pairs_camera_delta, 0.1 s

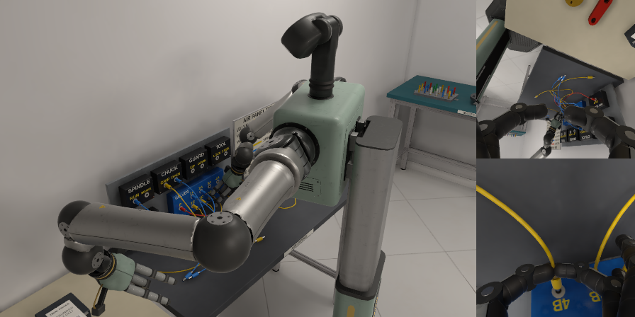R -51 163 1857, -32 76 57, -69 22 -69, 0, tips 0 -10 129, 23 78 145, 0 5 131, -23 78 145. L -251 298 1038, 21 48 85, -94 -14 31, 17, tips 0 18 129, 23 -103 129, 0 -16 131, -23 -103 129. Base. Camera 1077, -2 -88 -47

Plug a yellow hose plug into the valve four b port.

R: position x=+3 y=+1 z=-2 grip=+1 thumb thumb_x=+0 thumb_y=+9 thumb_z=-6 middle middle_x=+0 middle_y=-14 middle_z=-10 ring ring_x=+0 ring_y=+0 ring_z=+0 | L: position x=+0 y=+0 z=+0 thumb thumb_x=+0 thumb_y=+0 thumb_z=+0 index index_x=+0 index_y=+1 index_z=+0 middle middle_x=+0 middle_y=+0 middle_z=+0 ring ring_x=+0 ring_y=+0 ring_z=+0 | base forward=+0 left=+0 turn_left=+0.0
